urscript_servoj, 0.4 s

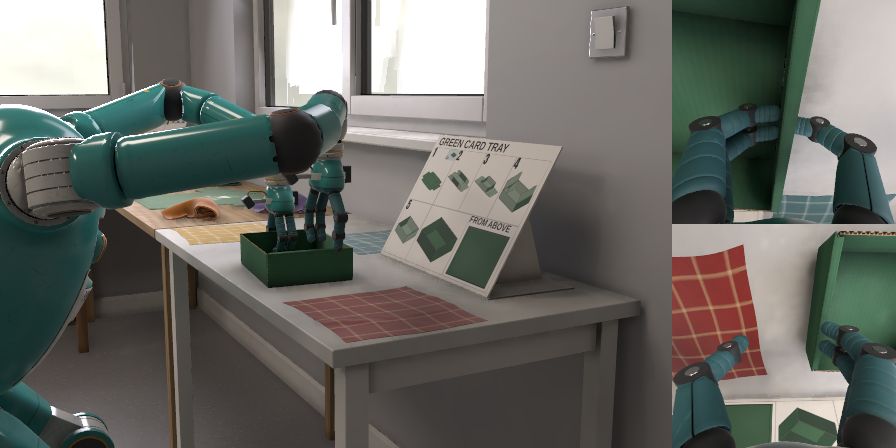R joints 126 52 -72 88 98 -97 -28, 563 -83 97, -1 0 -100, -5 100 0, 80, tips 0 -49 145, 12 48 147, -12 48 147. L joints 139 66 -108 99 -73 71 148, 552 178 21, 0 1 -100, -4 100 1, 7, tips 0 12 130, 12 -11 131, -12 -12 131. Torso joints 271. Base. Camera 65 -1405 365, 36 92 -17, 93 -36 -1
servoj([2.1954, 0.9087, -1.2589, 1.5292, 1.7178, -1.6885, -0.4966]) # right
rq_move(93) # right
set_thumb([0.000, -0.049, 0.145]) # right
set_index([0.012, 0.048, 0.147]) # right
set_middle([-0.012, 0.048, 0.147]) # right
servoj([2.4235, 1.1471, -1.8867, 1.7289, -1.2766, 1.2334, 2.5911]) # left
rq_move(242) # left
set_thumb([0.000, 0.012, 0.130]) # left
set_index([0.012, -0.011, 0.131]) # left
set_middle([-0.012, -0.012, 0.131]) # left
set_torso([0.271])
set_base([0.000, 0.000, 0.0000])

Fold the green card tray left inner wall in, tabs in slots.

servoj([2.1920, 0.9135, -1.2576, 1.5454, 1.7179, -1.6857, -0.4769]) # right
rq_move(95) # right
set_middle([-0.012, 0.047, 0.146]) # right
servoj([2.4499, 1.1584, -1.8708, 1.7266, -1.2557, 1.2702, 2.5836]) # left
rq_move(201) # left
set_thumb([0.000, 0.026, 0.130]) # left
set_index([0.012, -0.024, 0.131]) # left
set_middle([-0.012, -0.026, 0.131]) # left
